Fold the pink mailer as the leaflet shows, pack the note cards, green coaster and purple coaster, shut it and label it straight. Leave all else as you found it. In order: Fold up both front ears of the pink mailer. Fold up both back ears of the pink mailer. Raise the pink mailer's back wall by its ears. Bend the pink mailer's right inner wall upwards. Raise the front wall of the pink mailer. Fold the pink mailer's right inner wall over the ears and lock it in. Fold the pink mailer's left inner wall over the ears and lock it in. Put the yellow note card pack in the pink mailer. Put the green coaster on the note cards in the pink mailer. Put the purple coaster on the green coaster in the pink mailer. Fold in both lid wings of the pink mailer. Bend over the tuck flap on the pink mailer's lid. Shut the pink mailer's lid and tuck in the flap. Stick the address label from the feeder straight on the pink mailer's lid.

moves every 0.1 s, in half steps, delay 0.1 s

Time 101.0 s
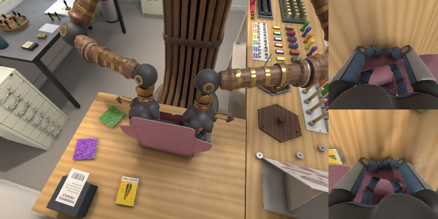C559 R465673329484595472583528548010t500490675i509500673m495519669r486508672e395606414 L522673317492595469552478418041t500521677i520501676m499461676r470499679e629588346

R499506502 Lm503534481r544504469
Rm507485491 Li468497476m507521489r538508473
Ri467503472 Lt500483488i474497480m507507498r527509480
Lr527510480
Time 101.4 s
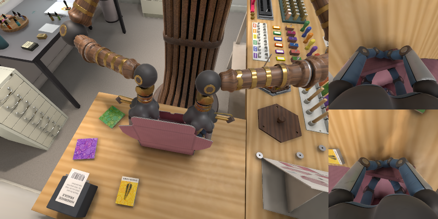C559 R465673329484595472583528548010t500490675i509499673m496519669r486508672e395606414 L522673317493595470553478418011t500513672i511502671m496482667r486495672e629588346

Lt500483487i473497479m508506498r527511480
hold
Rr530483475 Lt500482486m509506497r527513479
L494498504497500497500
Rm506485491 L494500504497500492500i473497478m510505498r527515479
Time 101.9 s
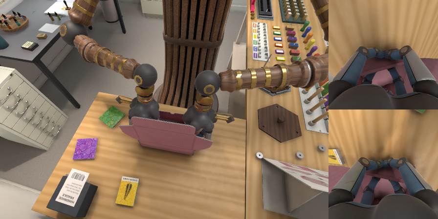C559 R465673329484595472583528548010t500490675i509499673m496519669r486508672e394606414 L522673317493595470553478418011t500513672i511502671m497482668r485496673e628588345

Rr530483474 L492502503497502486500
Ri467504472 L492504503494502483500t500481485i472497478m511504498r527516479
L492506503495500481500t500481486m512504499r526517479
Rm504484489r530482474 L491510505495500481500t500482487m513503499r526518479
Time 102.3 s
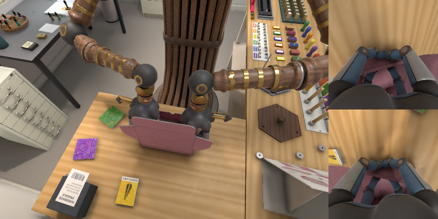C559 R465673329484595472583528548010t500490675i509499673m496519669r486508672e395605414 L522674317503594467550470419012t500514672i510503671m496482667r485496673e621587341

Rm504484490 L491512505496502479500
L492516503496502479500t500482487i473496478m504514491r530504477
Rm504482488 L492518503496500477500
L492520503496500477500
